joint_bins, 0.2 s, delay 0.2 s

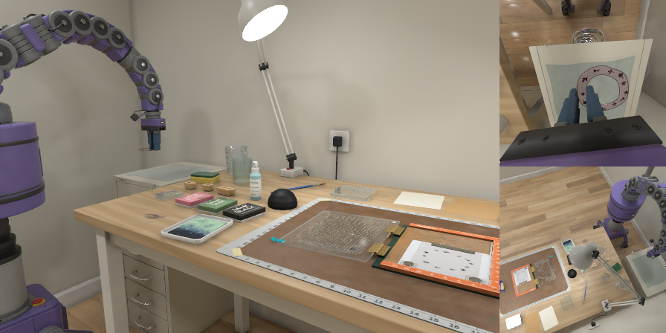R joints 13 20 -9 18 13 17 -16, 620 -22 108, -1 0 -100, -20 98 0, 18. Torso joints 105. Base. Camera -244 -1338 311, 73 65 -19, 66 -75 -2

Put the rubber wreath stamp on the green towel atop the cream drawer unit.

131 139 128 116 114 134 137 0 128 128 128 128
